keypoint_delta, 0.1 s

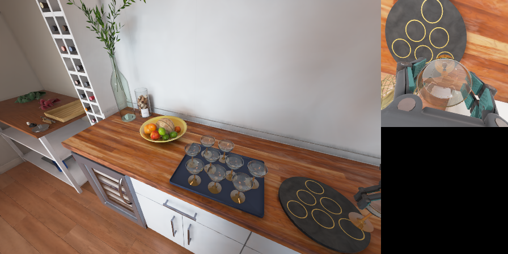R 651 520 270, -1 100 1, 90 1 -43, 88. Base. Camera 695, 0 56 83, 100 0 0

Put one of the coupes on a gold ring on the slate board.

R501505497510502496493500504 B500500500
